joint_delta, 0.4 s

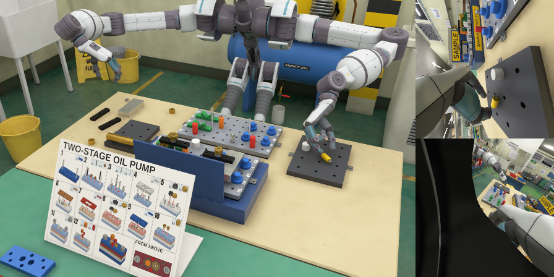R joints 115 69 -63 85 122 -100 -62, 670 -461 155, -15 0 -99, 4 100 0, 74, tips 22 11 154, 34 105 155, 9 105 155. L joints 129 82 -100 115 39 -38 -6, 779 496 68, 58 53 -62, -68 73 0, 15, tips 21 -33 153, 23 -83 155, 9 -54 93. Torso joints 288. Base. Camera 2013 506 877, -78 -29 -55, -35 94 -1

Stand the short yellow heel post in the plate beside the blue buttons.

R500500500500500500500501t500500500i500500500m500500500 L474496498496460514532499t500500500i500500500m500500500 B500500500
